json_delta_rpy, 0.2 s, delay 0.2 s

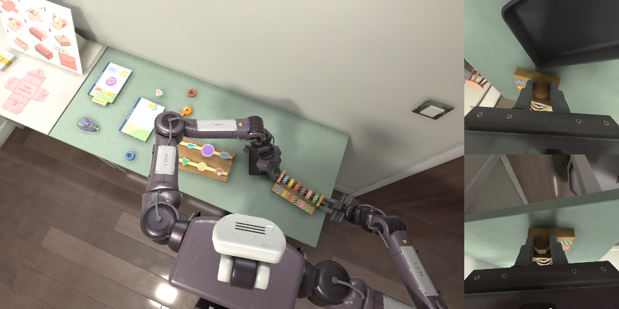R 356 -277 46, 20 54 -82, -97 23 -9, 26. L 411 -53 46, -29 -51 -81, 95 -22 -20, 29. Base. Camera 81 33 1151, 30 10 -95, 33 -94 1

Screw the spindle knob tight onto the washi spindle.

{"right": {"position": {"x": 0.9, "y": -0.3, "z": -1.2}, "rotation": {"roll": 4.2, "pitch": 16.7, "yaw": 0.6}, "grip": 0.16}, "left": {"position": {"x": -0.7, "y": 0.1, "z": 0.4}, "rotation": {"roll": -3.2, "pitch": -13.1, "yaw": 0.7}, "grip": 0.18}}
